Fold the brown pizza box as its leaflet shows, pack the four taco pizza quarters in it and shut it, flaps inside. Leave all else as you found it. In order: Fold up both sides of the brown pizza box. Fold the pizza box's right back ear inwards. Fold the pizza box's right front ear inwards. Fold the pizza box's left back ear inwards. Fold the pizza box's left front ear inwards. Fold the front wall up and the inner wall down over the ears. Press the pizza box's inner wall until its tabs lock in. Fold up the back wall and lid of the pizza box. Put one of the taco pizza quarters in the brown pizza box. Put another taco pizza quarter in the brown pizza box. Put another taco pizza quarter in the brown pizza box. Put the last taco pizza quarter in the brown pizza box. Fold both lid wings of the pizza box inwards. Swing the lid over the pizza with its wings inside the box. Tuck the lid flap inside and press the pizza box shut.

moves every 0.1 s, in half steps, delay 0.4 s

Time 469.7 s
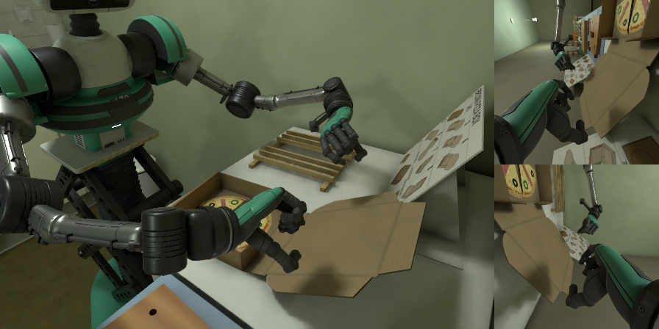C530 R517584337584554490525478594029t516516607i516578608m506544574r490540566l478539560e402575357 L555584396542554427576522561030t516484607i516423607m506457574r490460566l478461559e494580497

R500496500e507522502 L498494501499500498500
Re503502503
hold
L498504501
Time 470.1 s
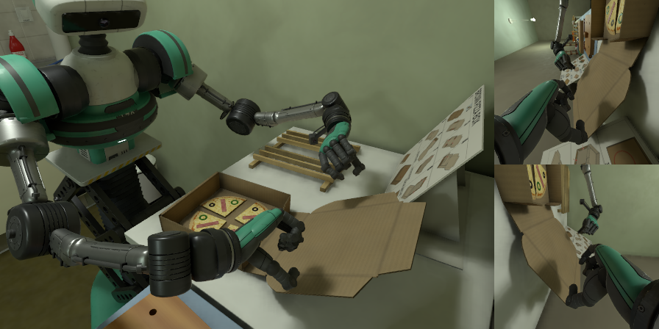C530 R517592337584554490525478594029t516516607i516578608m506544574r490540566l478539560e404590358 L555593396543554427576522561030t516484607i516423607m506457574r490460566l478461559e494594494

hold
R507518495 L509518495
R515538490500498500500 L517540489498500501500
R523552487 L522554485
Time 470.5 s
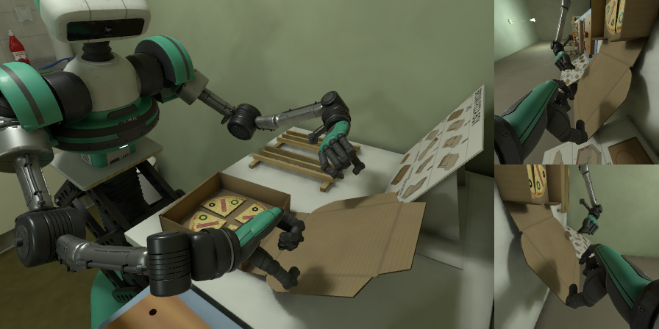C530 R517591337584553490525478594029t516516607i516578608m506544574r490540566l478539560e405593359 L554592396543553427577521561030t516484607i516423607m506457574r490460566l478461559e495596494

R527556486 L525558482498502501500
R524552489 L519550482
R522540496500498500500 L512540481
R520524507 L500526478
